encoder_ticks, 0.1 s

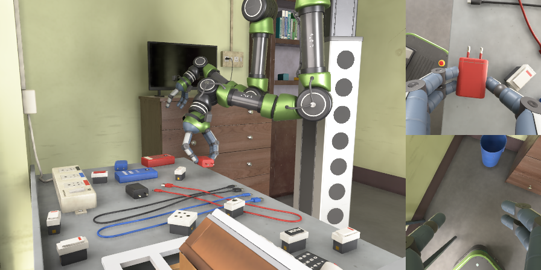R joints 45 -4 127 46 -95 90, 443 -448 903, 41 -26 -87, -62 -79 -6, 82, tips 0 -50 145, 12 49 146, -12 49 146. L joints -30 -13 115 -43 -89 -140, 371 178 773, -14 35 -93, 93 37 0, 35, tips 0 24 143, 12 -28 146, -12 -28 146. Torso joints 578. Base. Camera 481 1159 1003, -11 -98 -16, -99 11 0
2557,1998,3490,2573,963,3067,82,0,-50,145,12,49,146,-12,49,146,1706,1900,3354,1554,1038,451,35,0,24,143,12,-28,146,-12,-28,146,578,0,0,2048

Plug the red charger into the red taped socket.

2557,1998,3490,2573,963,3066,82,0,-51,145,12,49,146,-12,49,146,1709,1900,3355,1549,1040,456,20,0,-17,118,12,12,128,-12,12,128,578,0,0,2048
